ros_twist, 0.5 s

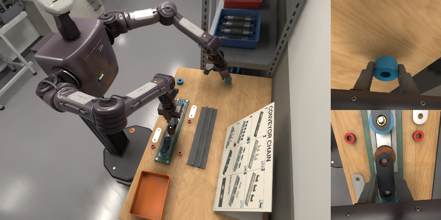R 449 -34 78, 0 0 -100, 100 1 0, 29. L 682 360 40, 39 17 -91, -40 91 -1, 40. Base. Camera 692 -545 944, -28 53 -80, 94 31 -12

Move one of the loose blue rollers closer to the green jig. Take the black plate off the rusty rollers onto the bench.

right_twist: {linear: {x: 0.001, y: 0.001, z: 0.019}, angular: {x: 0.00, y: 0.00, z: 0.00}}
right_gripper: {position: 0.000}
left_twist: {linear: {x: 0.000, y: 0.001, z: 0.002}, angular: {x: 0.00, y: 0.00, z: 0.00}}
left_gripper: {position: 0.001}
cmd_vel: {linear: {x: 0.000, y: 0.000}, angular: {z: 0.000}}
